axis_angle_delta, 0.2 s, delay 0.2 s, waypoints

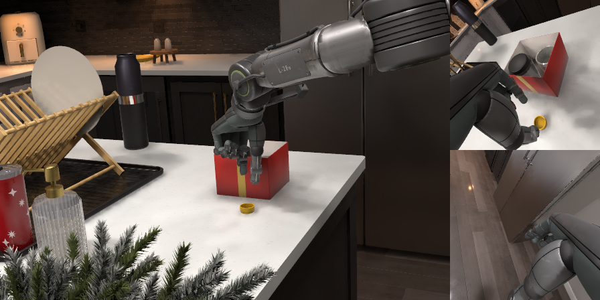R 687 -494 183, 0 0 -100, 100 0 0, 114, tips 18 -13 147, 25 124 148, 5 125 149, -15 125 145, -33 123 122. L 464 781 87, 0 0 -100, -100 0 0, 29, tips 18 -23 148, 18 -88 150, 8 -52 88, -12 -48 79, -25 -47 71. Camera -637 1196 479, 91 -30 -28, -33 -94 -7

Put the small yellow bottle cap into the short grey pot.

right position: 0.0 0.0 0.0; rotation: 0.79 -0.57 -0.21 0.1
left position: 0.2 0.9 -3.2; rotation: 0.74 0.04 -0.67 0.4; gripper: 3.2; thumb: 0.0 0.3 0.0; index: 0.0 -0.2 0.0; middle: 0.0 0.0 0.0; ring: 0.0 0.0 0.0; little: 0.0 0.0 0.0
